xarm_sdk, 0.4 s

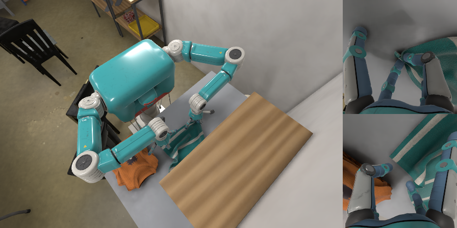R 380 -100 105, 0 -2 -100, 100 3 0, 39, tips 0 -26 123, 92 0 112, 0 26 123, -93 0 111. L 369 146 13, 1 -1 -100, 100 5 1, 1, tips 0 17 121, 76 0 122, 0 3 122, -78 0 121. Base. Camera 619 -172 949, -36 22 -90, 64 77 -7
right.set_servo_cartesian([379.8, -100.3, 104.9, 180.0, 0.9, 91.9])
right.set_gripper_position(265)
right.move_thumb(0.0, -26.4, 123.0)
right.move_index(92.1, 0.0, 112.1)
right.move_middle(0.0, 26.2, 123.2)
right.move_ring(-93.2, 0.0, 111.2)
left.set_servo_cartesian([369.3, 146.0, 12.8, 179.3, 0.6, 92.9])
left.set_gripper_position(9)
left.move_thumb(0.0, 17.5, 120.9)
left.move_index(75.8, 0.0, 121.9)
left.move_middle(0.0, 2.7, 122.1)
left.move_ring(-78.3, 0.0, 120.7)
base.move(0.0, 0.0, 0.0)

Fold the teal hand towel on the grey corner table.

right.set_servo_cartesian([379.9, -97.2, 102.5, 180.0, 0.9, 91.9])
right.set_gripper_position(266)
right.move_thumb(0.0, -26.3, 123.5)
right.move_index(96.0, 0.0, 108.2)
right.move_middle(0.0, 27.1, 123.3)
right.move_ring(-96.1, 0.0, 108.4)
left.set_servo_cartesian([367.6, 151.3, 11.4, 179.7, 0.5, 92.8])
left.set_gripper_position(0)
left.move_thumb(0.0, -8.4, 103.5)
left.move_index(75.3, 0.0, 122.1)
left.move_middle(0.0, 37.5, 83.5)
left.move_ring(-75.0, 0.0, 121.8)
